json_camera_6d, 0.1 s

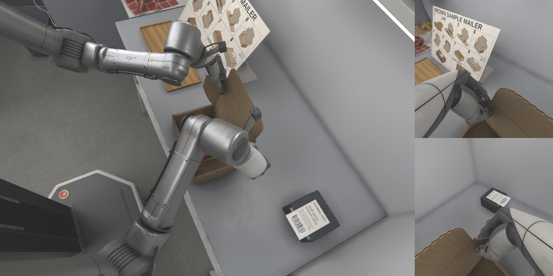R 123 38 709, 1 -19 98, 66 74 14, 10, tips 16 37 134, 24 63 135, 7 64 135, -11 74 132. L 47 -163 787, 36 71 61, -15 68 -71, 14, tips 16 -34 135, 25 -64 135, 7 -64 135, -12 -68 132. Base. Camera 1622, 10 -41 -90
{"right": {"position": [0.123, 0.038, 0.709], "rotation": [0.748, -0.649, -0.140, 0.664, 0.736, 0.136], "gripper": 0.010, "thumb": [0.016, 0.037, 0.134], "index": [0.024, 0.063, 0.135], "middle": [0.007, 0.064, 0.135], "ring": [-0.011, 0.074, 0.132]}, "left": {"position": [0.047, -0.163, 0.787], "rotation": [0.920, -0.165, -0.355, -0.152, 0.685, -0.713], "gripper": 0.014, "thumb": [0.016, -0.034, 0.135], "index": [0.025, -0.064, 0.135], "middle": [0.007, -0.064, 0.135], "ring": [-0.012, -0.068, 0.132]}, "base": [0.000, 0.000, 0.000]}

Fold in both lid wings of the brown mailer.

{"right": {"position": [0.119, 0.036, 0.711], "rotation": [0.842, -0.518, -0.155, 0.536, 0.835, 0.123], "gripper": 0.009, "thumb": [0.016, 0.038, 0.134], "index": [0.024, 0.062, 0.135], "middle": [0.007, 0.062, 0.135], "ring": [-0.012, 0.070, 0.132]}, "left": {"position": [0.046, -0.158, 0.785], "rotation": [0.917, -0.302, -0.262, 0.011, 0.674, -0.739], "gripper": 0.000, "thumb": [0.017, -0.040, 0.133], "index": [0.025, -0.064, 0.135], "middle": [0.007, -0.064, 0.135], "ring": [-0.012, -0.060, 0.130]}, "base": [0.000, 0.000, 0.000]}
